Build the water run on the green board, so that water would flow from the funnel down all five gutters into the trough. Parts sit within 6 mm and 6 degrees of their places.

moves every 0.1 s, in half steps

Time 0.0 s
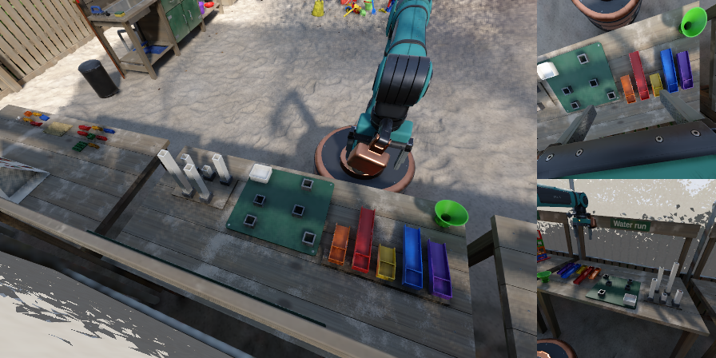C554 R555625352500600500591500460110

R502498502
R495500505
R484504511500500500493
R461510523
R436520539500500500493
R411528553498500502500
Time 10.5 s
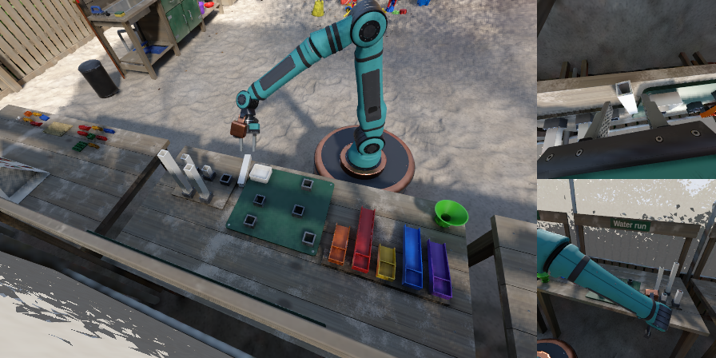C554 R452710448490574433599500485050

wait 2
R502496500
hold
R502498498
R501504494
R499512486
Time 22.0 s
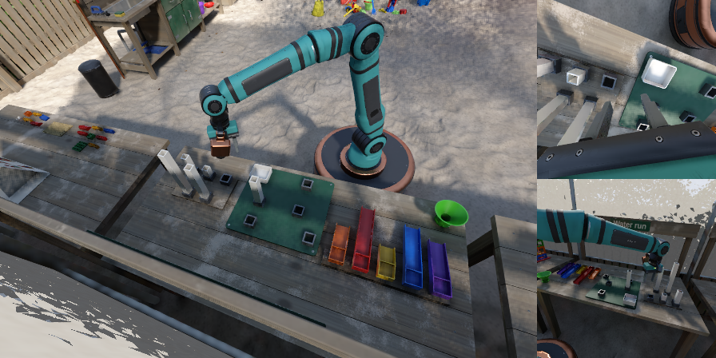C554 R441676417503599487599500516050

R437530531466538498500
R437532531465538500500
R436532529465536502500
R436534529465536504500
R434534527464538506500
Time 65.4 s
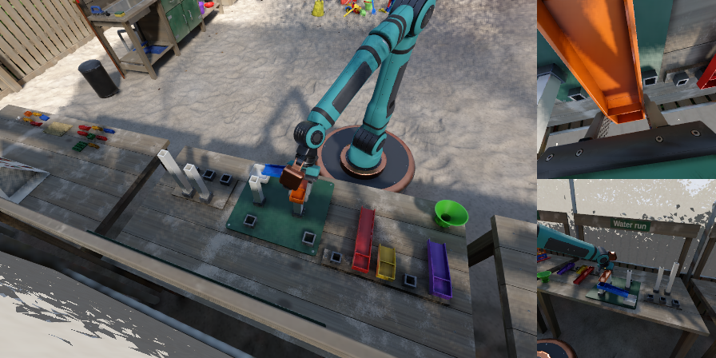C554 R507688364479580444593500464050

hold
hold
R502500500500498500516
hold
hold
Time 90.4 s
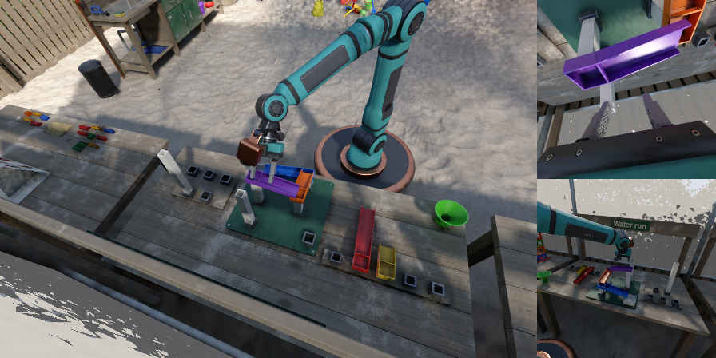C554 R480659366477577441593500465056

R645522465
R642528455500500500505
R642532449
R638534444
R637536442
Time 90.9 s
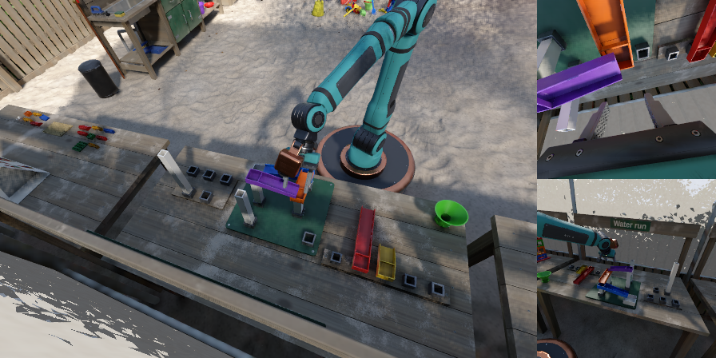C554 R507665357477577441593500464061

R634538437498498500504
R632540435
R630540432
R629544430
R627544428498500500500
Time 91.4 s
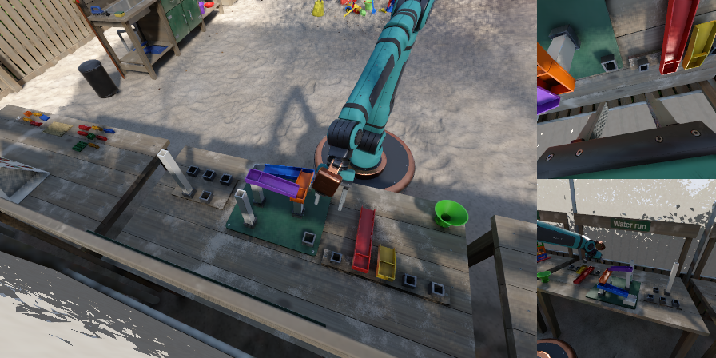C554 R532674344477577440593500465065

R625546425
R624546423
R622550423
R618554420
R615556417
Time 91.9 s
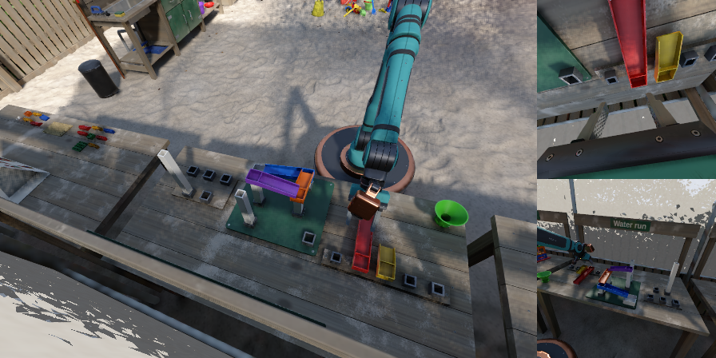C554 R556684329477577440593500464065

R609560416
R601564413
R589568415
R565568422
R542564435
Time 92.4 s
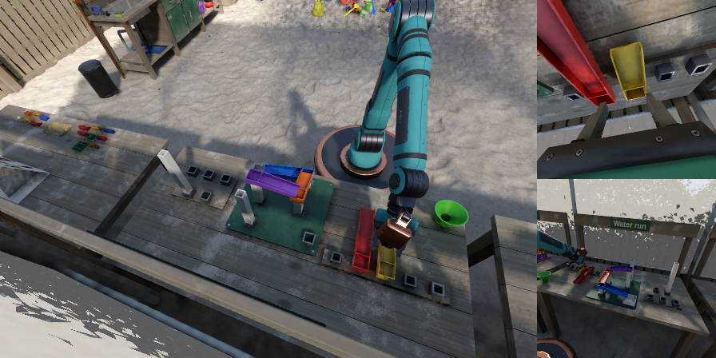C554 R574697313477577440593500464065

R521550453
R507534471
R501516486
hold
hold
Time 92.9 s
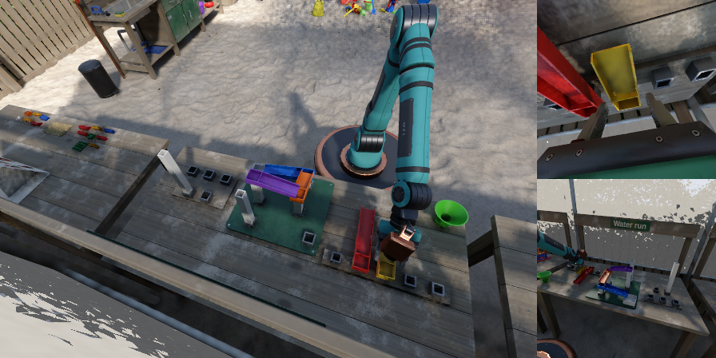C554 R575703308477577440593500465065

hold
hold
R500498502
hold
R497498504
hold
hold
R498498502
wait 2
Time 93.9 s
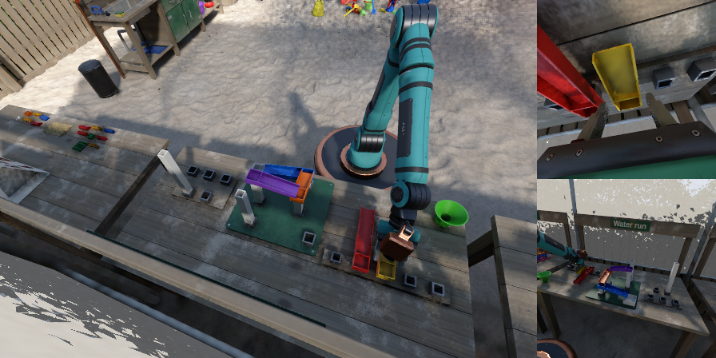C554 R575703308477577440594500465065

hold
R499504496
R496514489
R492528476
R489538470
R489536470
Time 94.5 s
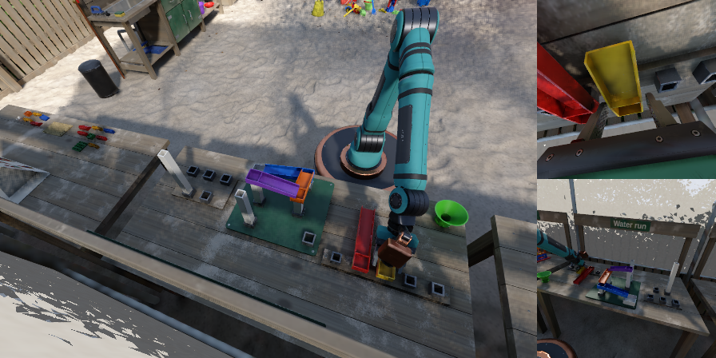C554 R574708304477577440594500465065

R490528476
R494514487
hold
hold
R500498500498500500473
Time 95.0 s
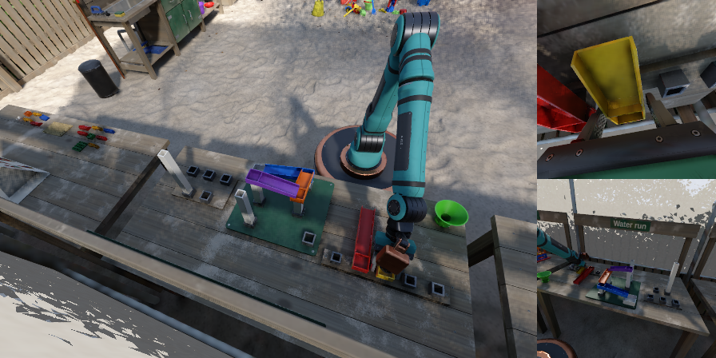C554 R573711302477577440593500465062

hold
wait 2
R500496502
R500486502
R500474502
R499452504
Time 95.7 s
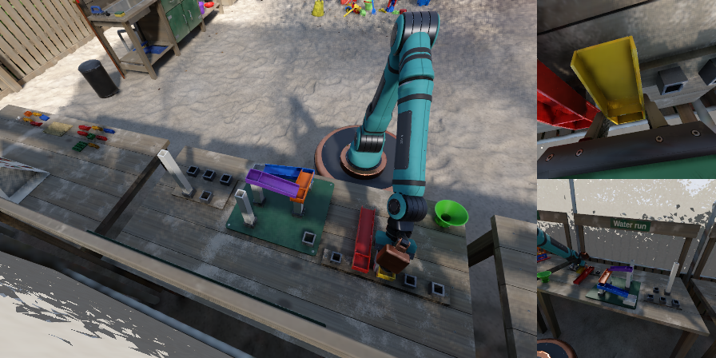C554 R573709302477576439593499465050

R495434507
R481420515
R461410523
R435408535
R412412545502500500500
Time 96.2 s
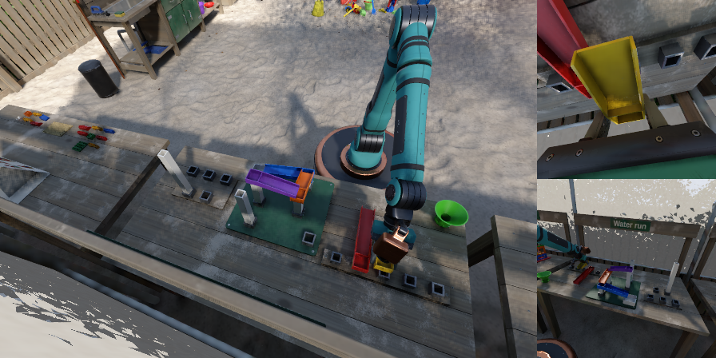C554 R566694305478576439594499465050

R397420554
R388426557
R382430558
R381434560
R379436559502500500500
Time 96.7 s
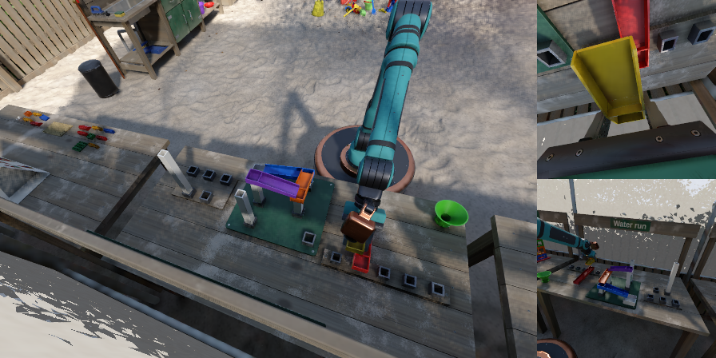C554 R544680315478577440594500465050

R379436559
R379436559
R379436559
R379436559
R379436559
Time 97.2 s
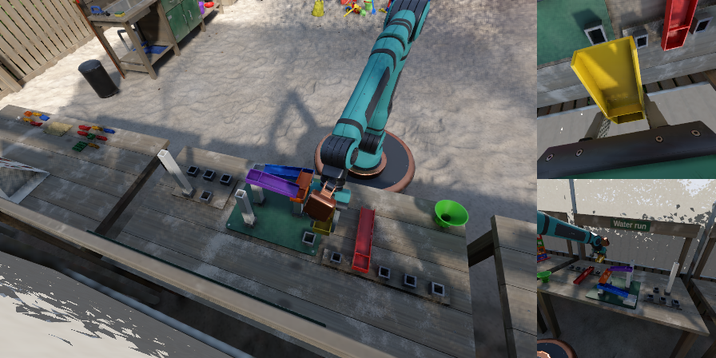C554 R520668326478577441594500465050

R379436559502500500500
R379436559
R379436559
R381438562502502500500
R379440561
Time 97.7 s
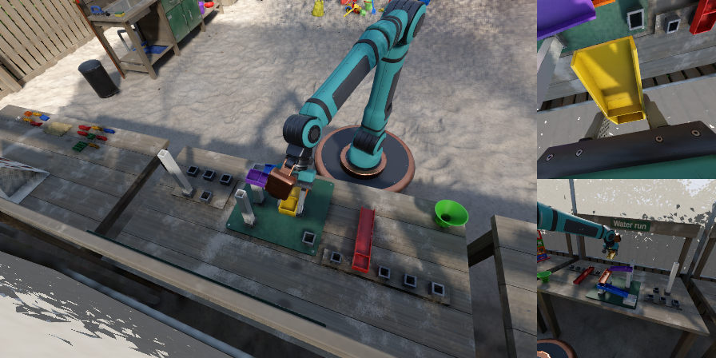C554 R496656338478578441594500465050

R379442561
R377448561502500500500
R377456563
R374472564
R379492563
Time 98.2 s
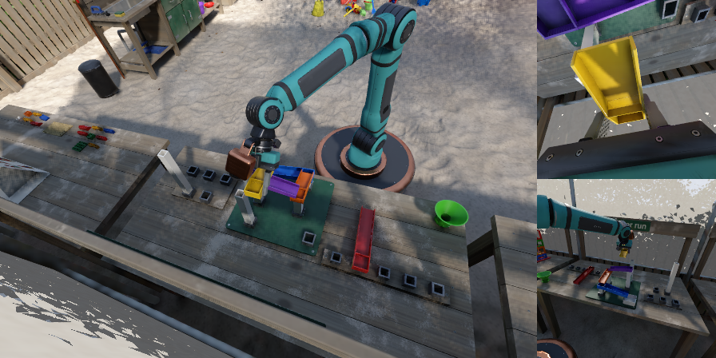C554 R471648349479579442594500465050

R397514554
R421534542
R452538528
R475534514
R493520507
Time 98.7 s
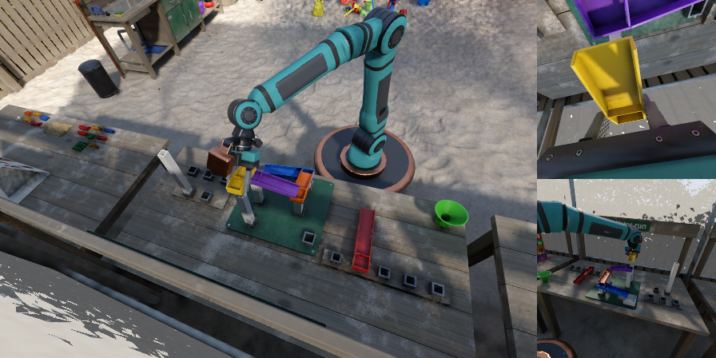C554 R458654355478579442594500465050

hold
R502502502
hold
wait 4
R504496499
R506496499
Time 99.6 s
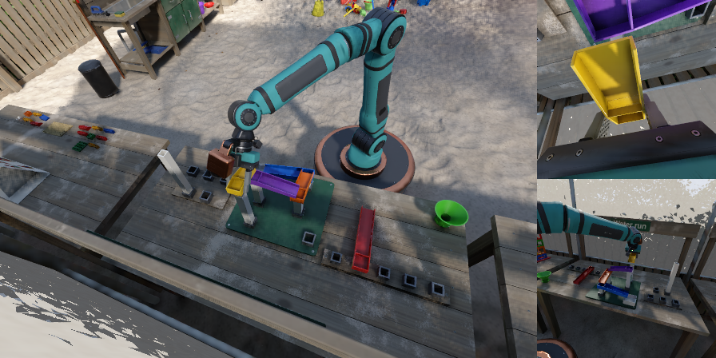C554 R458655356478579442594500465050

hold
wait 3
R502498500
R502500502
R502504502
R502508502
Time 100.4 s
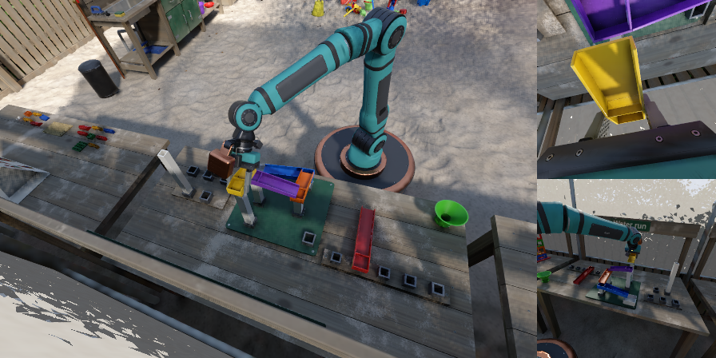C554 R458656355478579442594500465050

R504510501
R504510501
R504510501
R502510500
R502512502
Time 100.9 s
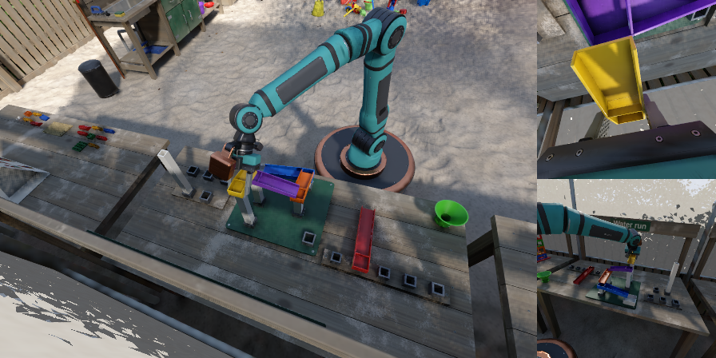C554 R458658355478579442594500465050

R502512502
R504512503
R504512501
R504512501
R502510500
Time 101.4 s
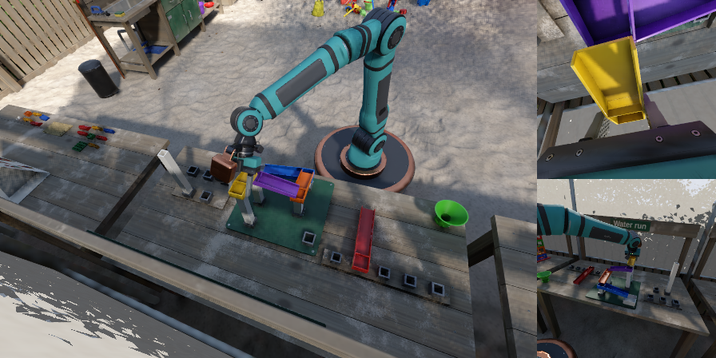C554 R458661356478579442594500465050

R502508500
hold
hold
hold
R502498500500500500516
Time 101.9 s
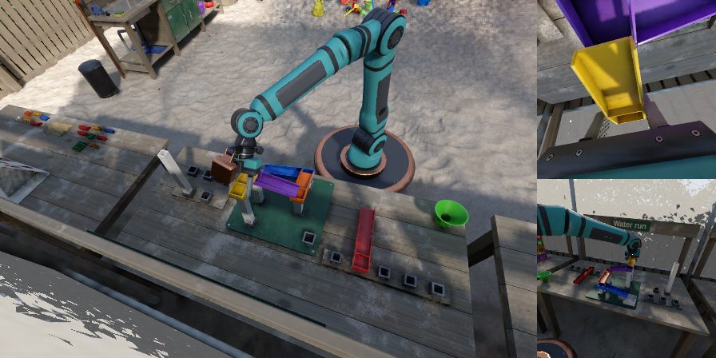C554 R458662356478579442594500465050

hold
hold
hold
R504494503
R506486509
R509474518
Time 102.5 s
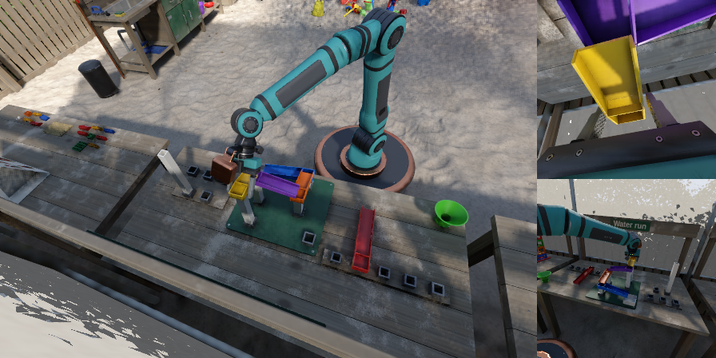C554 R459662356478579442594500465066

R514452535
R517432552
R504422570
R481424582500500500495
R447436590
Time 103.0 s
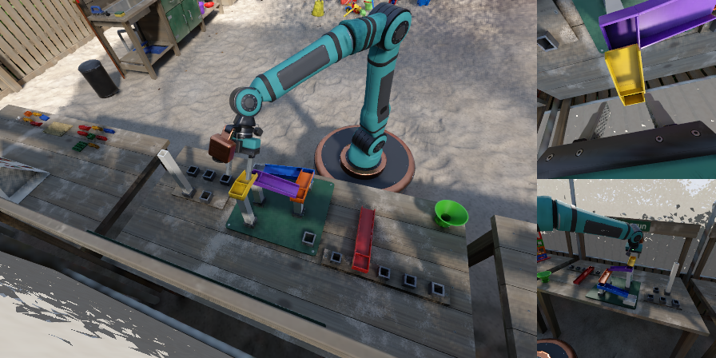C554 R458650367478579442594500465061

R418446593500500500496
R398458593
R386466591500500500496
R378474588
R373480583500502502497
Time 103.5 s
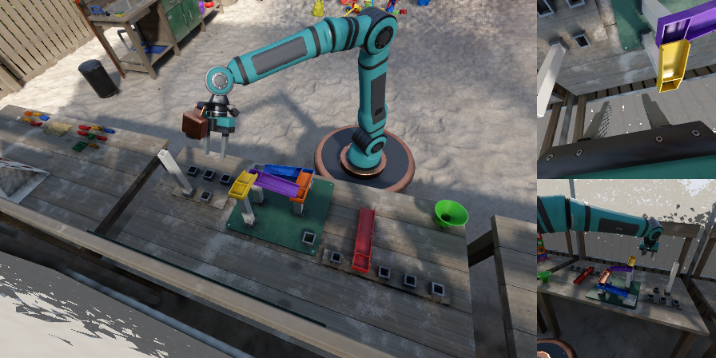C554 R437643385479579442594499465050

R370486578
R368490576
R365496569
R364504565498500502500
R362516554
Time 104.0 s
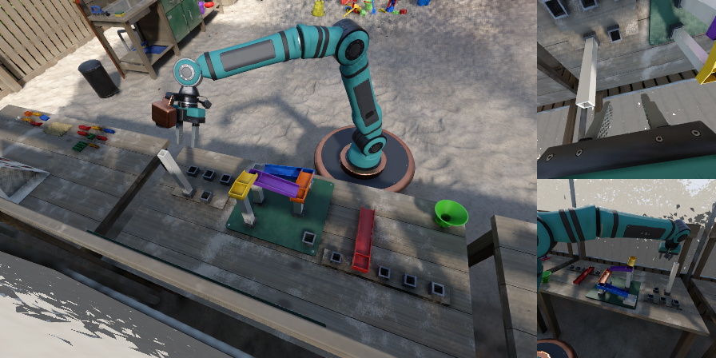C554 R410642398478578442593500464050

R366526545
R382538525
R405544507
R436540492
R463532489
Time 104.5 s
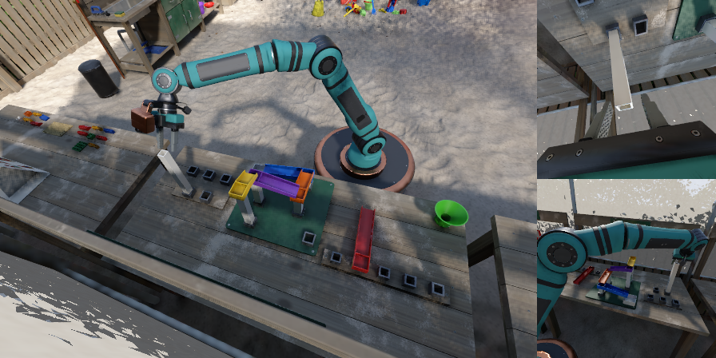C554 R390650401478578441593500464050

R485518491
hold
R500500498
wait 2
R501504494
R498514487
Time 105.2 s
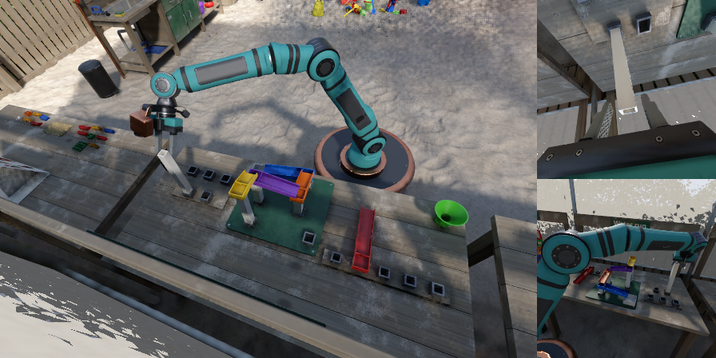C554 R388652400477578441593500464050

R492528476
R489538470
R489536470
R492530476
hold
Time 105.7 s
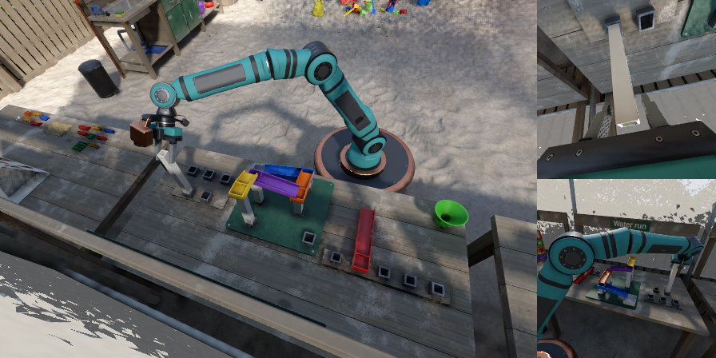C554 R386659394478578441593500464050

R501506494
R502500498
R502498500500500500468
hold
hold
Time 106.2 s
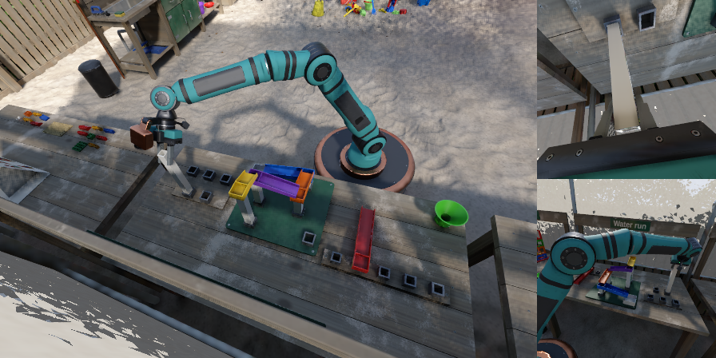C554 R386660394478578441593500464031

hold
R504494501
R504484501
R504470501
R504448501
R505432497
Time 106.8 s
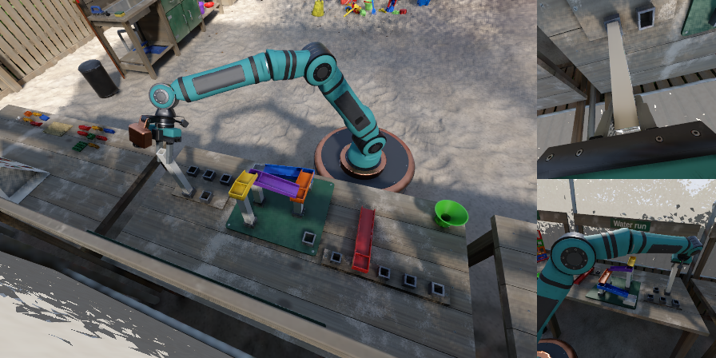C554 R386657394478578441593500464030

R513416484
R527410466
R550414440
R568426417
R585442400
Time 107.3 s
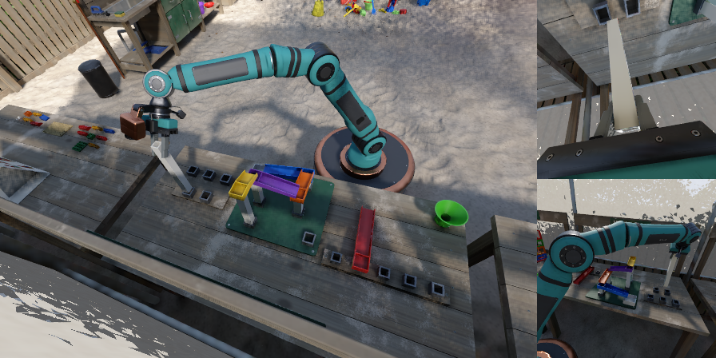C554 R392642386478578442593500464030

R593456393
R603466393
R607476393
R612480399
R615486403
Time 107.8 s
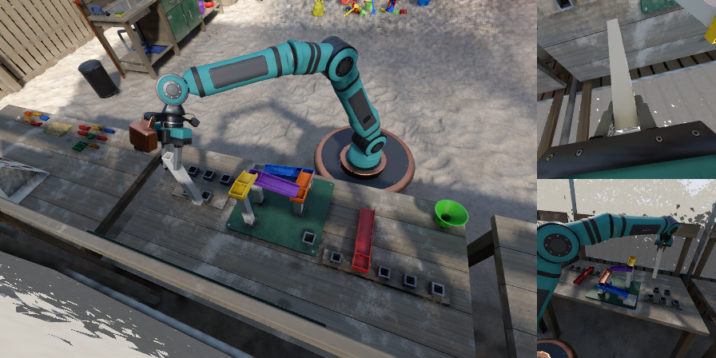C554 R411636365477578442593500464030

R620488408
R624492411
R629494416
R632496421
R635498427
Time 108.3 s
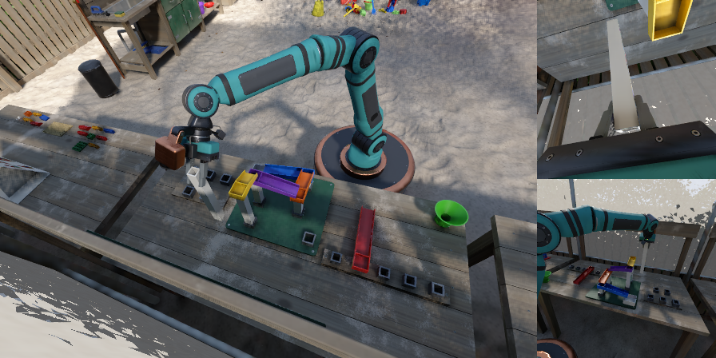C554 R435635348477578442593500464030

R636498433
R639498440
R642502447
R647502454
R650504460
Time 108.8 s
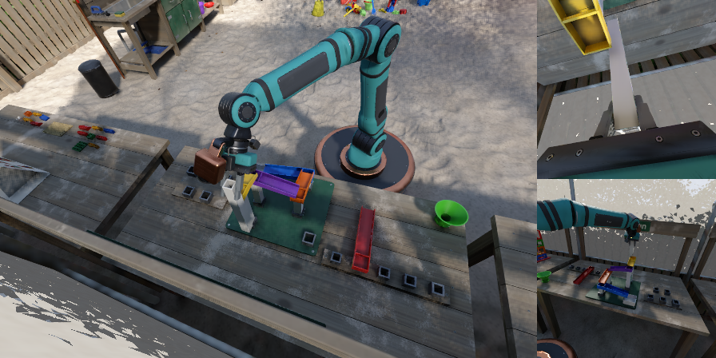C554 R462636336477578441593500464030

R650506467
R651510473
R652514481
R650518489
R647526496
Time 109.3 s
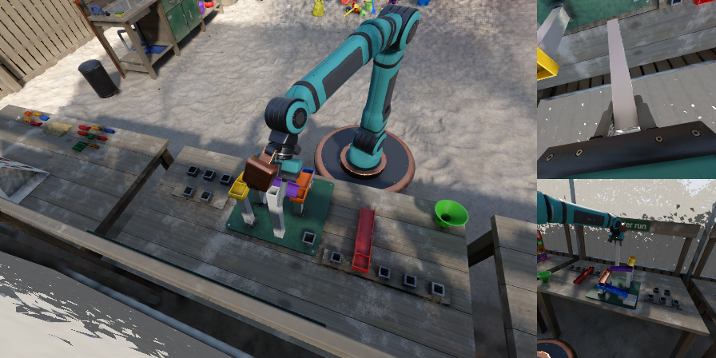C554 R491638331477578441593500464030

R640536501
R617548505
R590556508
R557552508
R531542506
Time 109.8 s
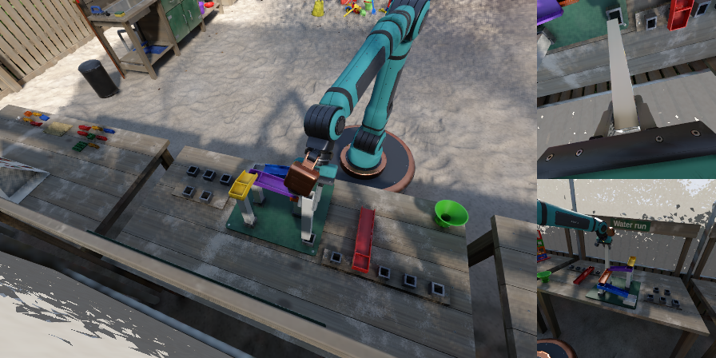C554 R512648332477578441593500464030

R513526504
R506512503
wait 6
R500496502
hold
hold
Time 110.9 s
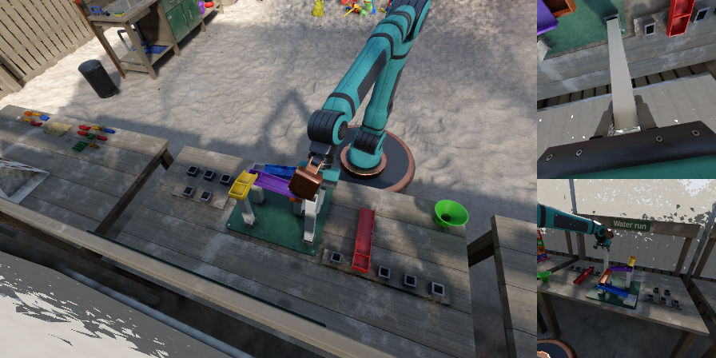C554 R514651332478578441593500464030

hold
R502498502
R502502502
R502506500
R500510500
R500510500
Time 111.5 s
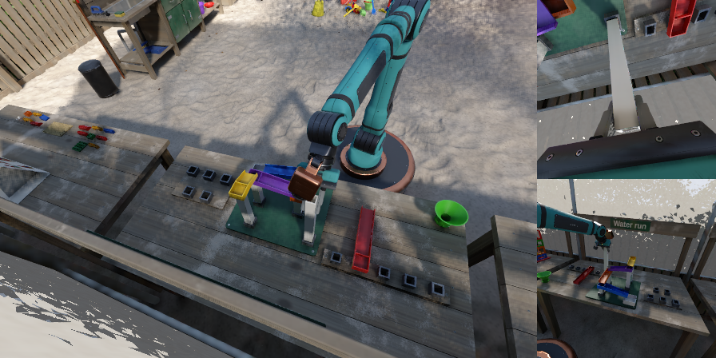C554 R513653332478578441593500464030

R502512502
R502512502
R502512502
R502512502
R502512502
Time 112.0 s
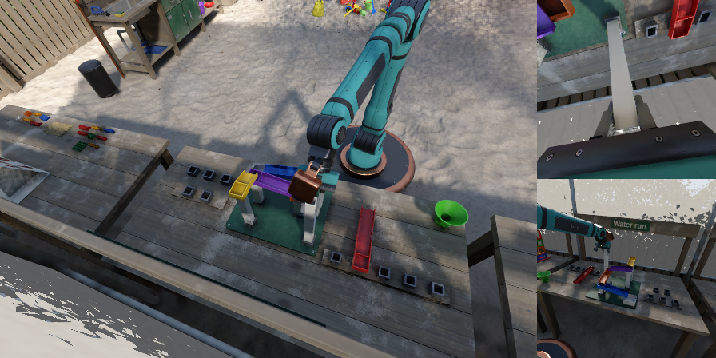C554 R513656332478578441593500464030

R502512502
R502512500
R502512500
R502512502
R502512502
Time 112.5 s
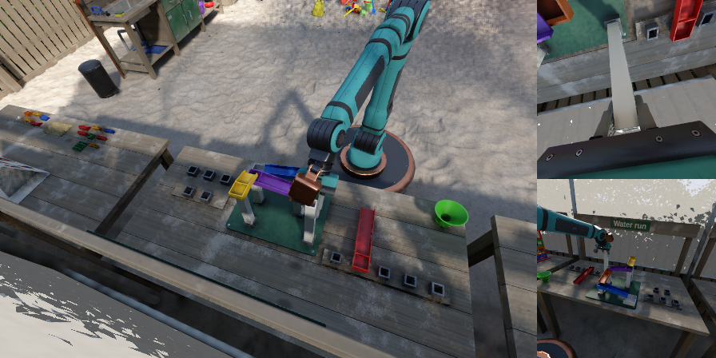C554 R513659332478578441593500464030

R502512502
R502512502
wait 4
R502498500500500500500
hold
hold
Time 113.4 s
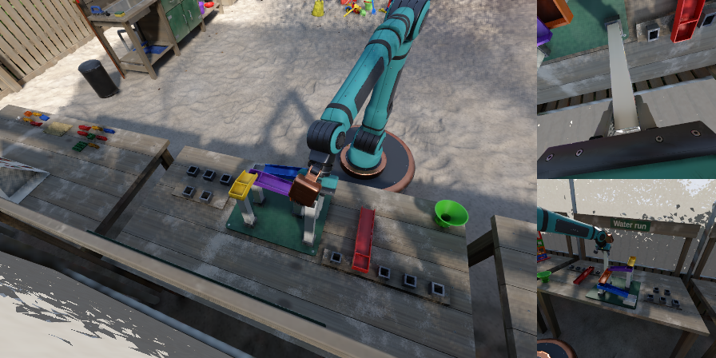C554 R513660332477578441593500464030

hold
R502496502
hold
hold
hold
R502498502500500500520
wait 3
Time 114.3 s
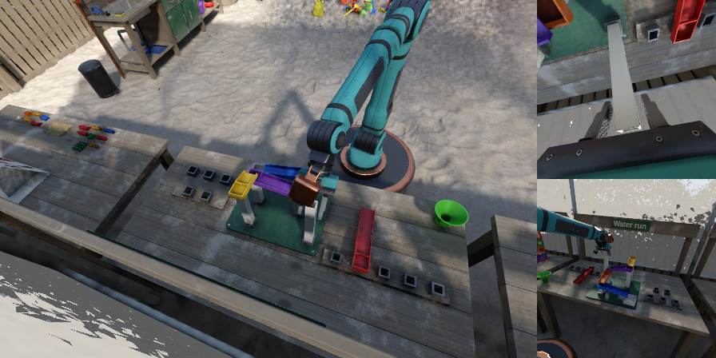C554 R513660332478578441593500464050

R502496502
R505490507
R507482518
R514464535
R523454553
